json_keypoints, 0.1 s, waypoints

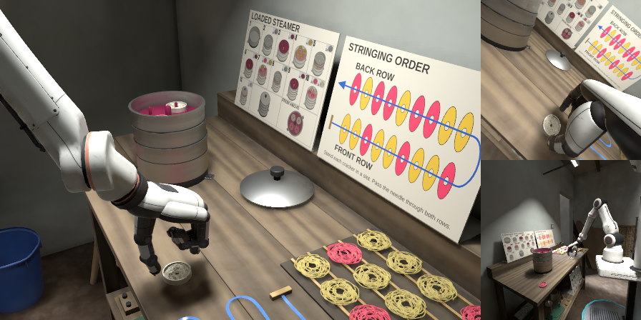R 465 -283 52, 1 0 -100, 100 -4 1, 43, tips 21 22 177, 21 111 178, 9 62 105, -14 57 93, -30 56 84. Base. Camera 97 -898 613, 59 67 -45, 75 -66 -1
{"arm": {"points": [463.3, -282.4, 172.0, 433.4, -281.3, 51.7, 496.0, -283.8, 52.4], "thumb": [21.2, 22.3, 176.8], "index": [21.5, 110.7, 178.2], "middle": [9.0, 61.7, 105.1], "ring": [-13.7, 57.1, 93.3], "little": [-30.1, 55.8, 84.3]}, "base": [0.0, 0.0, 0.000]}

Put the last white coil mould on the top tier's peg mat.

{"arm": {"points": [465.4, -280.5, 171.4, 433.8, -279.4, 51.4, 496.6, -282.4, 51.4], "thumb": [21.3, 22.1, 176.8], "index": [21.5, 111.4, 178.2], "middle": [9.1, 61.7, 104.6], "ring": [-13.8, 57.1, 93.5], "little": [-30.0, 55.7, 83.7]}, "base": [-0.6, -0.5, 0.000]}
